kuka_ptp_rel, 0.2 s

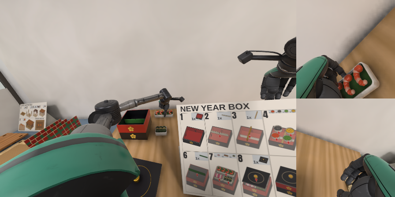R joints 120 -5 -93 49 81 -65 41, 657 135 237, 7 2 -100, 95 31 8, 18, tips 15 30 124, 20 63 125, 3 63 126, -13 63 122, -28 66 110. L joints 86 74 -80 78 49 -70 54, 554 597 28, -14 16 -98, -70 -71 -1, 33, tips 15 -12 125, 15 -77 125, 6 -44 66, -9 -40 59, -21 -40 53. Torso joints 188. Base. Head 57 17. Camera 141 79 448, 45 80 -39, 83 -54 -16

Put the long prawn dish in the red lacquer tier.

R: PTP_REL {A1 0.02, A2 0.09, A3 0.00, A4 0.14, A5 -0.01, A6 0.00, A7 0.06}
R: GRIP(18.0)
L: PTP_REL {A1 0.87, A2 0.22, A3 0.73, A4 0.32, A5 0.27, A6 -1.29, A7 -0.97}
L: GRIP(18.4)
L: SET_middle({middle_x 0.0, middle_y 0.0, middle_z -2.4})
L: SET_ring({ring_x 0.1, ring_y -0.9, ring_z -1.1})
L: SET_little({little_x -0.3, little_y -0.8, little_z -1.2})
